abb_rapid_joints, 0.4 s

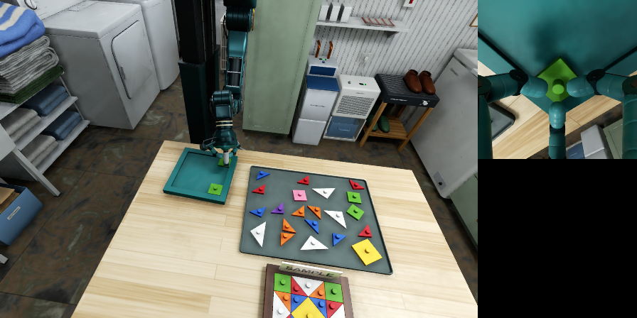R joints 79 24 109 10 -94 169, 186 -442 39, 0 0 -100, -45 89 0, 23, tips 0 -20 136, 17 10 137, -17 10 137. Torso joints 603. Base. Camera 428 -1043 732, -20 66 -73, 94 33 4
MoveAbsJ [78.7,23.8,108.6,9.7,-93.6,168.6], vmax, fine, tool0;
g_MoveTo 23.4;
Set_thumb [0.0,-20.0,136.1];
Set_index [17.3,10.0,136.7];
Set_middle [-17.3,10.0,137.0];
Set_torso [602.7];
Set_base [0.0,0.0,0.0];

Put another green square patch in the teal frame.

MoveAbsJ [73.1,34.6,97.5,13.7,-94.1,164.4], vmax, fine, tool0;
g_MoveTo 23.5;
Set_thumb [0.0,-19.8,136.1];
Set_index [17.4,10.1,136.6];
Set_middle [-17.4,10.2,137.0];
